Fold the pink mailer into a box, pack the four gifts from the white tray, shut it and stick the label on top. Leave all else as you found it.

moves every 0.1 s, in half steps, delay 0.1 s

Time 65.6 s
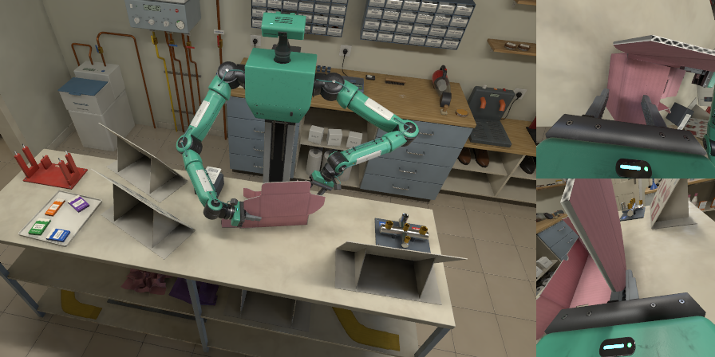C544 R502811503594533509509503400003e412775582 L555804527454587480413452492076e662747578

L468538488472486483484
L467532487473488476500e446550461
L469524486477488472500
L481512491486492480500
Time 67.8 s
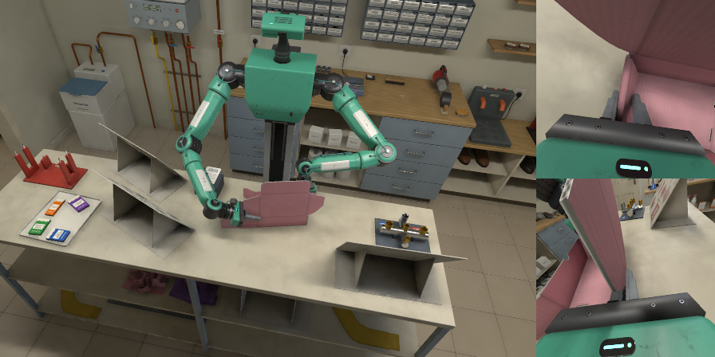C544 R502811503594533509508502400003e412776582 L551822524504590457400499490024e641762563

L521502503501500498490
L516504503501500496490
L510504504502500494490
L510504504502500494491
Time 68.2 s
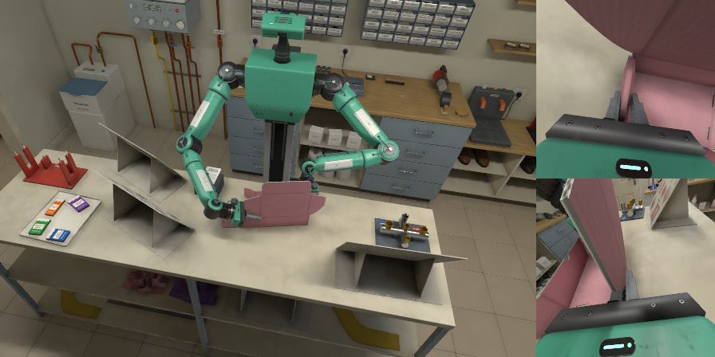C544 R503811503594533509508503400003e413776582 L553822524501590457400497491018e643761564

L509506502502500494491
L509506502502500491492
L507506504502500491493
L507506504502500494493
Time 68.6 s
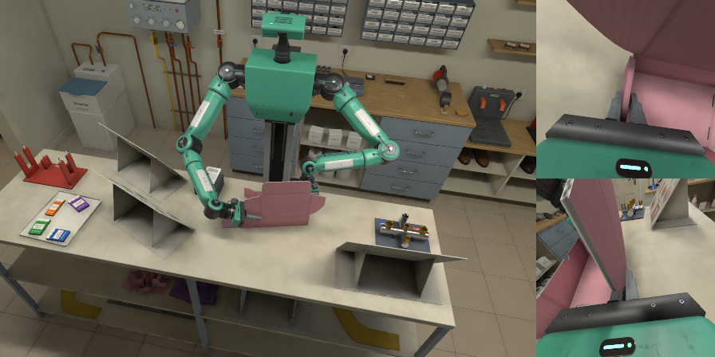C544 R503811503594533509508503400003e413776582 L553821524502590457400497491014e643761564

L507506504502500494493
hold
hold
L508518507
L506528511
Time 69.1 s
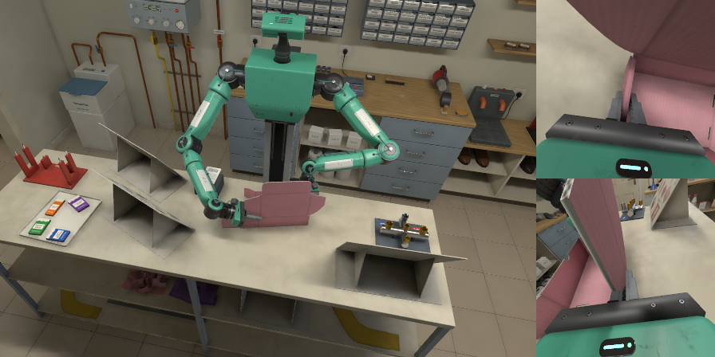C544 R503811503594533509508503400003e413776582 L553821524502590457400497491014e643761564

L506538511
L506548511
L506556511
L508562509
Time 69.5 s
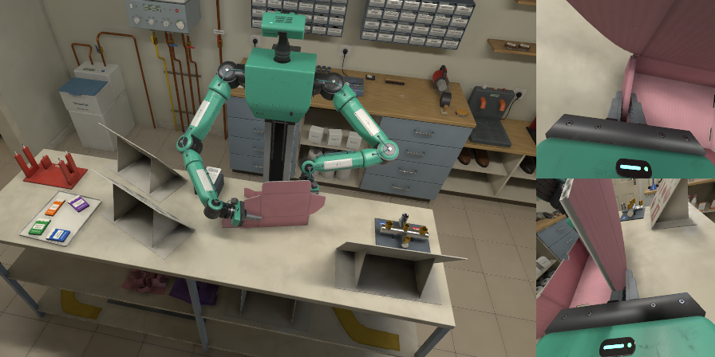C544 R502811503594533508508502400003e413776582 L553822524503589454400498491014e643762565

L505556507
L503542503
hold
hold
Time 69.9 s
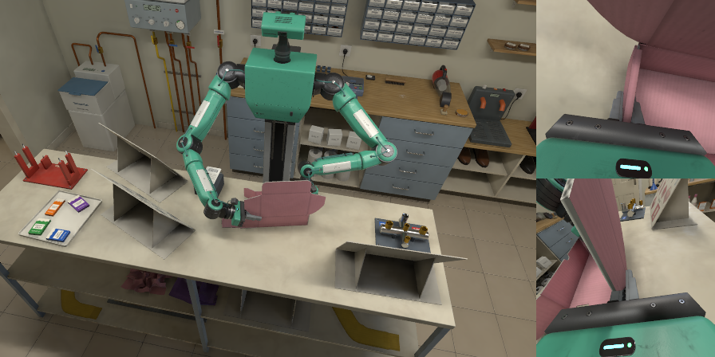C544 R502811503594533509509502400003e413776582 L554828525504591458400500491010e642764565

hold
R500500500500500500500
hold
hold
hold
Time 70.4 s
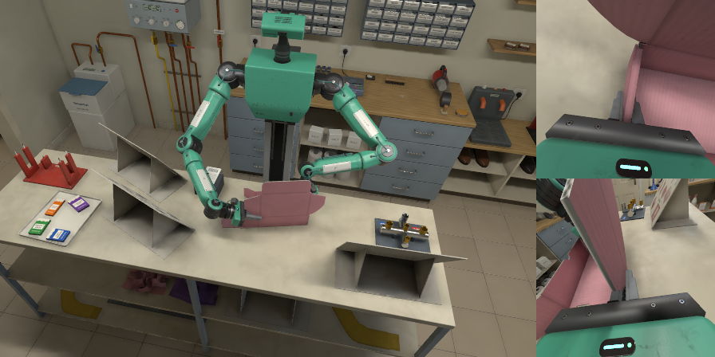C544 R502811503594533509509502400003e413776582 L554828525504591458400500491009e642764565

R498500499500500500513 L503516500
R497498497 L503508500500500500495
R478478494500502503500 L503506500500500500495
R458454493 L503504500500500500495
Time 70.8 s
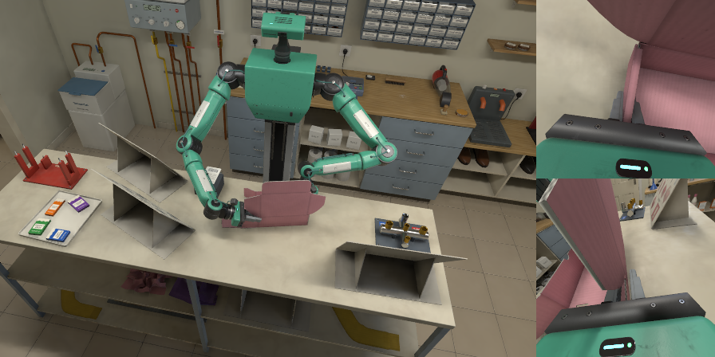C544 R501810502594534509508503400016e411775582 L554828525504591458400500491009e642764565

R450440493
R457440492 L507504501
R489454485498502499500 L530504497498504499500
R520476480498506499500 L556502491498506499500
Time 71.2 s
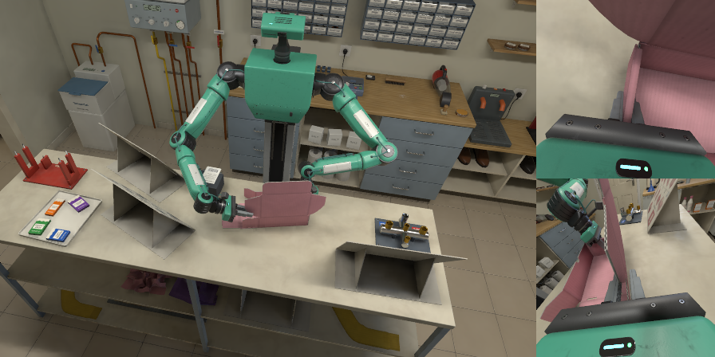C544 R493798500594534507507502400016e406770582 L556828525504591458400500491009e644763567

R513494485500506500500 L571504488498508499500
R485506490499506502484 L569504488500508500500
R460522494486500507500 L543504493
R454536497472490510500 L518504497498502499500
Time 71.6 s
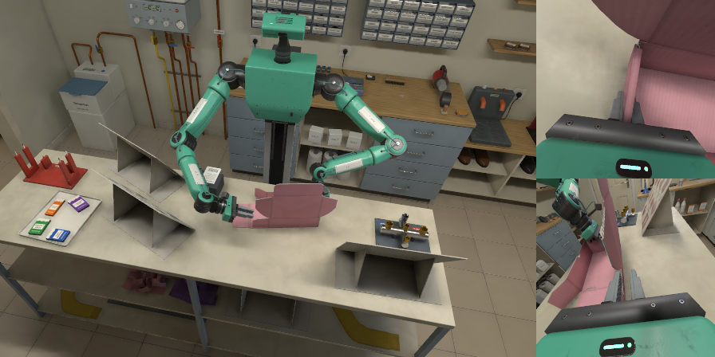C544 R491799497593536503504498400000e406769582 L568828523501591458400499496009e653757573

R470532498454482516500
R491524498441478522500
R501518498432476526500
R503518497432474526500
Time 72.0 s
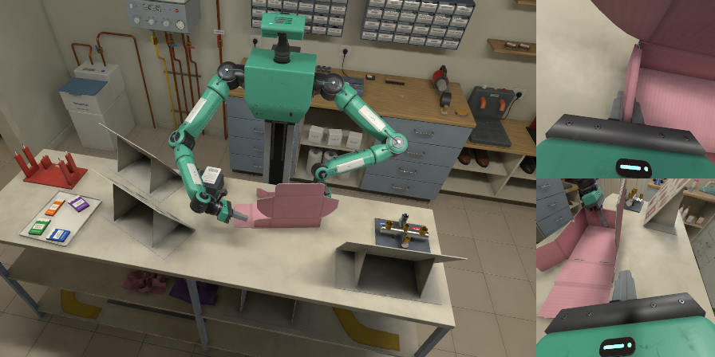C544 R488805496587549499522460411000e404769583 L568828523502591458400500495009e654757573

R501520496434474527500
R504520495434474527500
R505518494434476524500
R505516494434476524500
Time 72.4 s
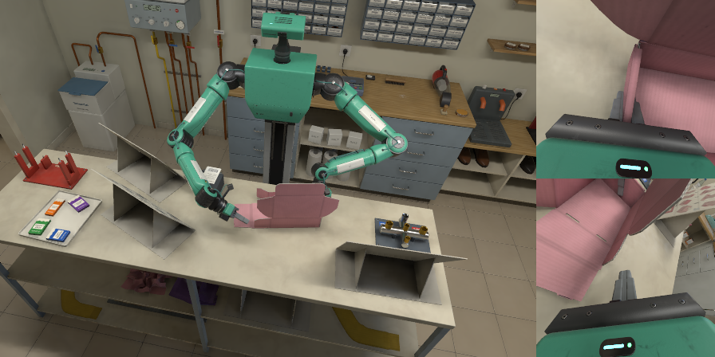C544 R488809495579560488543432441000e403769584 L568828523502591458400500495009e654757573

R505516494435476526500
R508516494435476526500
R518526497443478522500
R529538504456482517500
